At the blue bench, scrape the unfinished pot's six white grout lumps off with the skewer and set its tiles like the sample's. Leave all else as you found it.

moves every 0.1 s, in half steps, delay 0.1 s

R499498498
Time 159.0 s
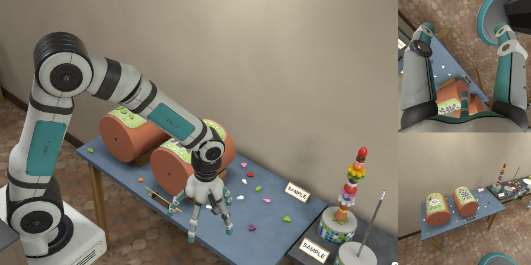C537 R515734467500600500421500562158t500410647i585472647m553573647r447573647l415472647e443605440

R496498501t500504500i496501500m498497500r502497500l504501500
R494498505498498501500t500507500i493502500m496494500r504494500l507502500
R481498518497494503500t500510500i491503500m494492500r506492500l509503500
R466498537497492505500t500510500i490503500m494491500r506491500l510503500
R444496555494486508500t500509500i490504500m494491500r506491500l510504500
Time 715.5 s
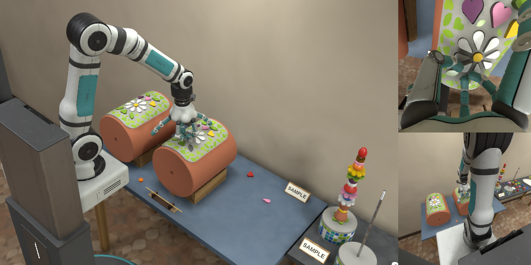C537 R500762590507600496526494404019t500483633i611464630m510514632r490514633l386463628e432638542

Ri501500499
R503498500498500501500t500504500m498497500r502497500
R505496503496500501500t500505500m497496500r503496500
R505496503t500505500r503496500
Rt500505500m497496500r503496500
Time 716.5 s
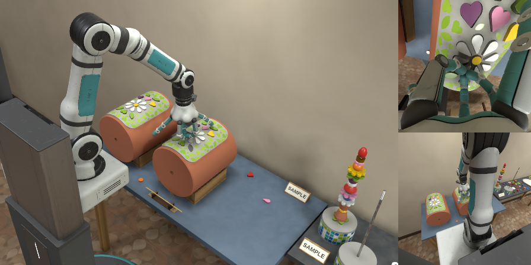C537 R501763591507599493526491404002t500493633i613464629m506507633r494507633l387464629e434639544

R500510497t500507494i499500501m494495494r506494494l502500502
Rt500516485i497501503m489489486r511488486l505501504
Rt500522478i495501504m486485480r514484480l507502506
Ri494502505r514484482l506502505
R500504497t500519481i494502505m487486483l506502505
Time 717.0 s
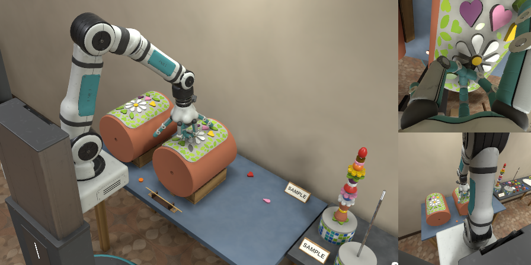C537 R501764591507599493526491404000t500495632i610464631m506504632r494504632l391465633e434639545

R500498497i494502505m487486484l506502505
R500480497503500503500i494502504l506502505
R500452497508500509500i494502504l506502504
R500442497510500512500i494502504l504501503
R502456496511500509500i494502504m487486483l502501501
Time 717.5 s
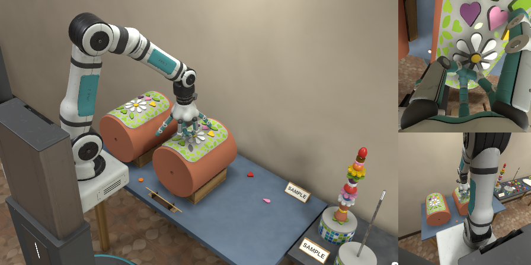C537 R501760591504600495526494404000t500495632i601467638m506504632r495504632l399467639e432638543

R502476499i494502504l502501501
Ri494502503l501500500
Ri494502503l498499498
R500500497501500502500t500517482i493502503m488488485r513487485l497499498
Rt500514486i493502503m490491488r511490488l499500499
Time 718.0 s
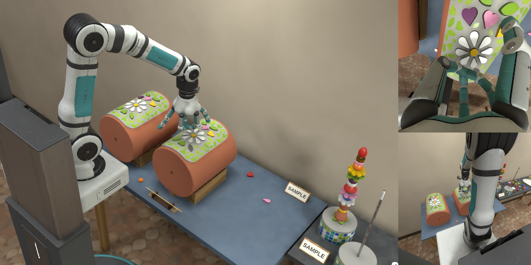C537 R501753591500600500526500404000t500495632i593470643m506504632r495504632l406469644e430638540

Rt500510490i493502503m492494492r508493492l501500500
Rt500507491i498501501m494496493r507496493l498500499
Rt500496496i510497496m500505497r500505497l488496492
Rt500483499i518494490m506514500r493514500l482494488
Rt500480502i520493488m509517502r491517502
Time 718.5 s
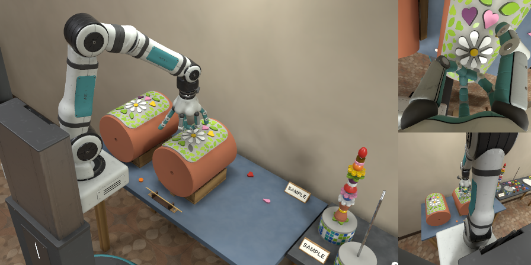C537 R501754591500600501526501404000t500494631i588471645m506505631r494505631l406470644e430638540

Rt500484503i516495489
Ri512496491m504507502l493498494
Rt500499500r498502500l494498494
Rm499500500
Rt500501500m500499500r500499500
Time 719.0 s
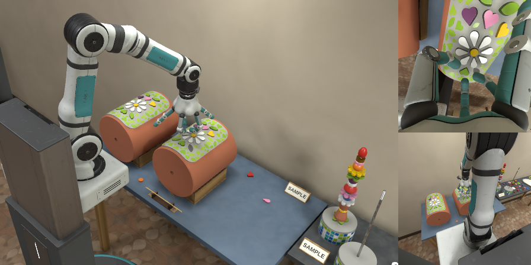C537 R501754591500600501526501404035t500475632i612464630m514521633r486521633l390464632e430638540

Rt500501500r501499500
Rm500499500
Rt500501500
hold
Rt500501500m499499500r500499500
hold
hold
R500500497
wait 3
Ri503499497l505502504
Ri491503508l516505512
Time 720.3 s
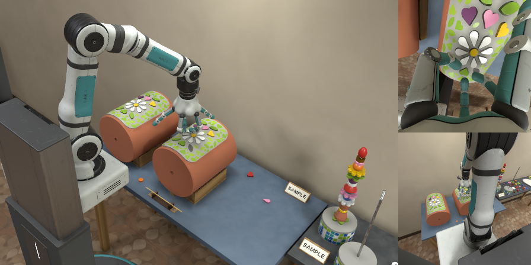C537 R501754590500600501526501404030t500477632i612464630m513519633r486519632l388463629e430638540

Ri489504509l517505512
Ri484505513l517506511
Ri483506511l518506509
Ri482506510l518506508
Ri482506509l519506507
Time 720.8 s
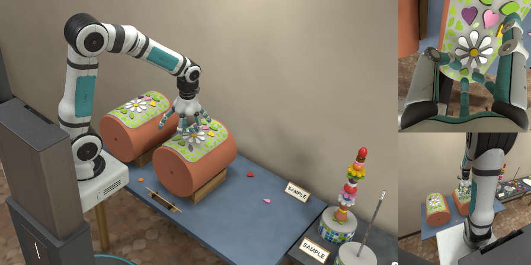C537 R501754591500600501526501404030t500477632i595469643m513519633r486519632l411471644e430638540

Ri481506508l519506506
Ri481506506l519506504
Ri483505505l519506503
Ri488504502l519506502
Ri490503501l519506500
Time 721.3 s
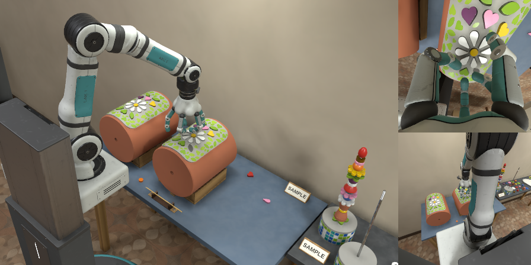C537 R501754591500600501526501404030t500477632i569478653m513519633r486519632l438480652e430638540

Ri507498496l497499497
Ri493502500l519506498
Ri491503500l509503502
Ri486504501l517506498
Ri490503500l517506497
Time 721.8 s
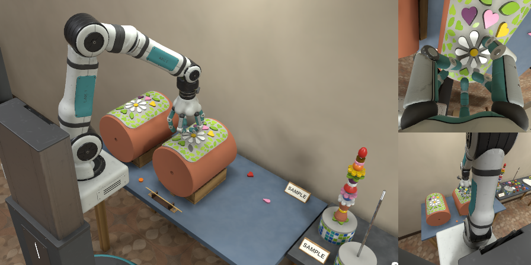C537 R501754591500600501526501404030t500477632i559481653m513519633r486519632l457486652e430638540

Ri493502499l518506495
Ri495502498l515505497
Ri495502498l514504496
Ri495502498l513504496
Ri494502498l513504496
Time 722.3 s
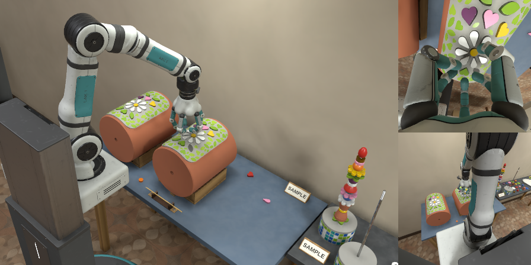C537 R501754591500600501526501404030t500477632i548484651m513519633r486519632l479493647e430638540

Ri494502498l512504495
Ri494502497l512504495
Ri495502497l512504494
Rl510503497
Rl510503494
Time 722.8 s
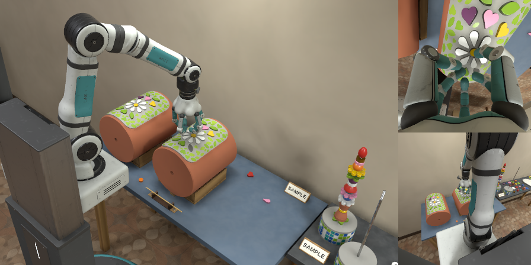C537 R501754591500600501526501404030t500477632i540487647m513519633r486519632l497499640e430638540

hold
hold
hold
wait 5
R500498503
R500498513500496500500
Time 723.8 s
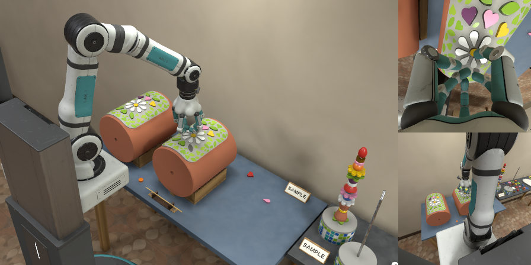C537 R501754591500600501526501404030t500477632i539488647m513519633r486519632l505501635e430638540

R504498533500488503500
R508496556501482504500
R508496582504474505500
R511496600505468503500
R513496609505464503500
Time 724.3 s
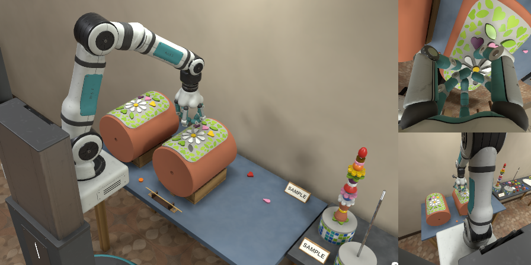C537 R502753605497600501542503409030t500477632i539488647m513519633r486519632l505501635e436639546

R516498612506464501500
R516504612506464498500
R517508611505462496500
R523520603502460493500
R531534594499460493500
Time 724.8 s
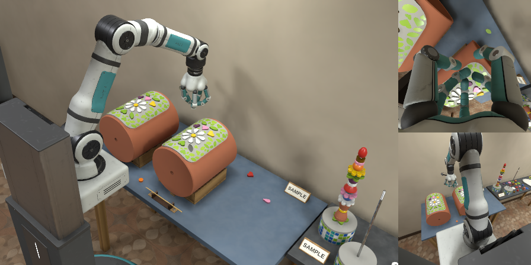C537 R507754636497600503570504429030t500477632i539488647m513519633r486519632l505501635e446648563

R542556572496460493500
R550574547494460492500
R555586516492464494500
R559590495493468495500
R557588481495474497500
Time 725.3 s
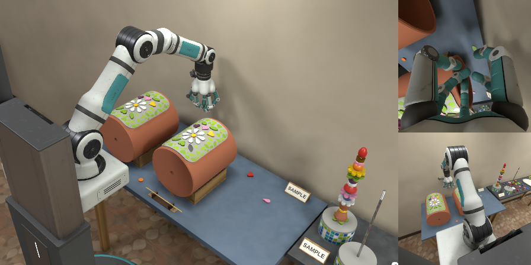C537 R519773650502600496591497458030t500477632i539488647m513519633r486519632l505501635e458664581

R552584472494476499500
R547578469494478499500
R543576467494480499500
R540572467496480501500
R537568466496478501500
